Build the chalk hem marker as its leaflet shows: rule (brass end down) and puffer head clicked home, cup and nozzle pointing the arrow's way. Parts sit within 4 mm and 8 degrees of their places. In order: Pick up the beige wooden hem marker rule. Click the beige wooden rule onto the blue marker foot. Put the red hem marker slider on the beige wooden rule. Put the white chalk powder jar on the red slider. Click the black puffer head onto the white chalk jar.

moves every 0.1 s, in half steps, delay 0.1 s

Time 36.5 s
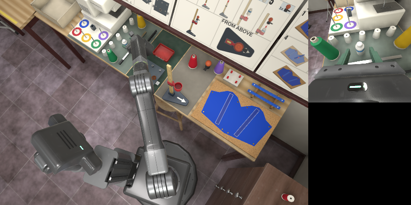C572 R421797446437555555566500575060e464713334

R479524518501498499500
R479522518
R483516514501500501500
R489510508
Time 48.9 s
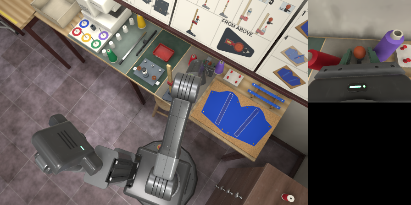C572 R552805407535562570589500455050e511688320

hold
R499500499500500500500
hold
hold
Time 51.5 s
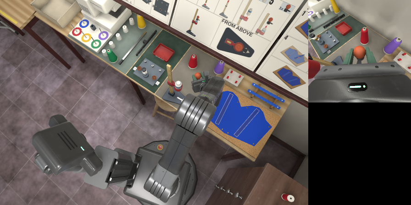C572 R529773371476560577596502528036e515657285

R474450442503464500500
R474448442501464499500
R474448442501464499500
R471448442501464501500
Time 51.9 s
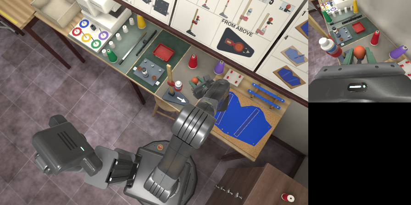C572 R523762359458558569585500552036e513651276

R471448442501462501500
R468448442500462500500
R464450443500464500500
R462452445500464500500
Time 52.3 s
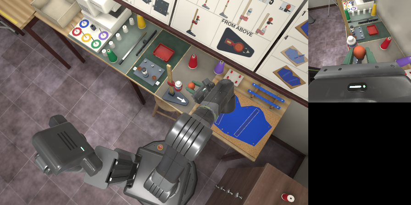C572 R517751347441558556568499573036e509647268

R462454447501464501500
R466460454500468503500
R471468462499474501500
R478476472500482500500
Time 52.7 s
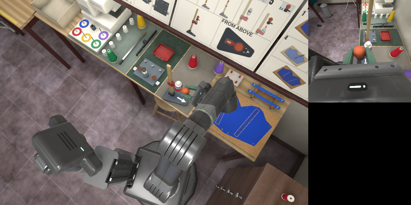C572 R509741337428557541548499587036e504644262

R487484482500488500500
R494492489
hold
hold
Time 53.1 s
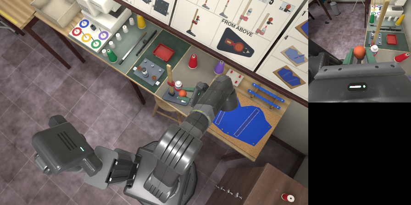C572 R506738333425557533540499592036e502643260

hold
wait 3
R497498511
R494498523
R493498535501498501500
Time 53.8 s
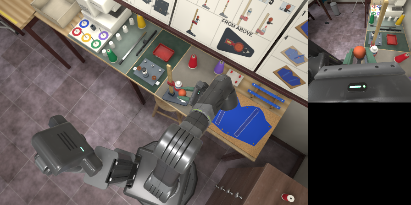C572 R506738335425557533540499592036e502643261

R491496542
R493498544
R493498541503500500500
R493500538503498500500
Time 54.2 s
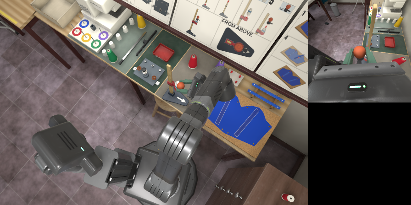C572 R504737344424556533539499592036e503645266

R491502534
R493506530
R494512525501500501500
R496516516
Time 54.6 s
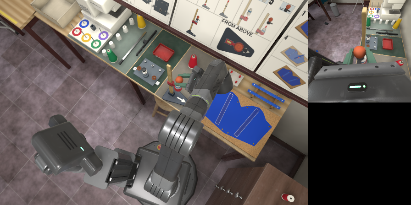C572 R502739351424556532538498593036e504647271

R499520504
R499520499
R499520499
R499522499
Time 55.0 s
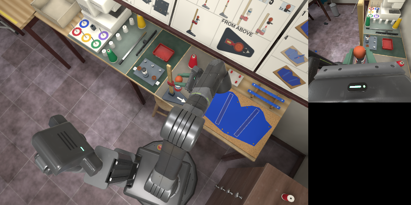C572 R502742353423555533538498593036e506649275

R497522500
R497516500
hold
R494504500
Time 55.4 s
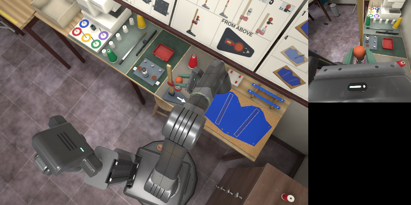C572 R502744353423555533538498593036e507649276

R494498500
hold
R496498499
hold
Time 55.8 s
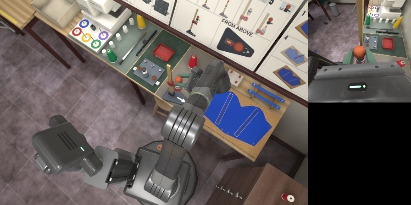C572 R502744353423556532538498593036e506649276

hold
R499500499501498501510
hold
hold
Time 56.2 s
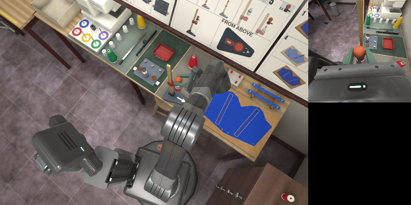C572 R502744353423556532537498593036e506649276

hold
hold
hold
hold
hold
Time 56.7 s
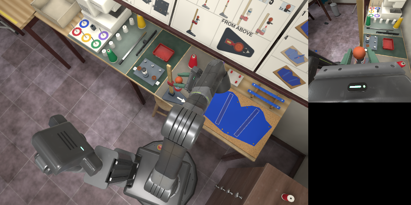C572 R502744353423555532537498593046e506649276

R511496492
R524492487
R541488482
R551486475
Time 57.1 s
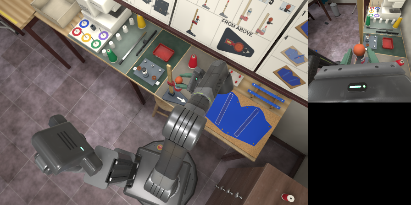C572 R505743352423555532537498593046e507649275

R555484462
R556480451
R549480447
R540482449
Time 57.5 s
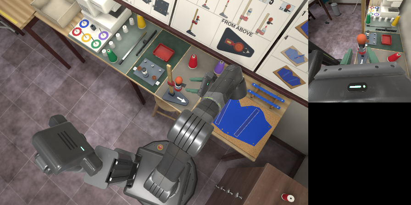C572 R517739343423555532537498593046e511649271

R526486461
R516492473
R507496487
hold
